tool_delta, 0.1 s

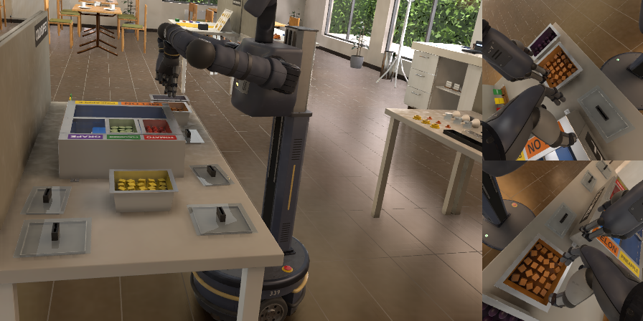R -273 439 2041, -13 93 35, 24 37 -90, 68, tips 15 5 124, 23 88 125, 7 88 125, -10 40 66, -21 39 60. L -225 422 1871, 8 91 -40, 24 -40 -88, 68, tips 15 -5 124, 24 -88 126, 7 -88 126, -9 -40 66, -21 -39 59. Base. Camera 576, 3 34 94, 100 -9 0

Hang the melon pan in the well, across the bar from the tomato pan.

R514450537500503500499t500500500i500499500m500500500l500500500 L512438496502502501501t500500500i500500500m499500500r500500500l500500500 B500500500
